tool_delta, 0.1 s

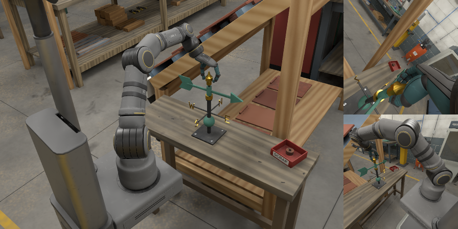R 112 717 1238, 0 100 0, 89 0 -47, 35, tips 12 14 105, 17 62 106, 3 61 105. Base. Camera 1758, -4 58 81, 100 6 0

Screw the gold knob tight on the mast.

R500499501500500432504t501500500i500503500m500504500
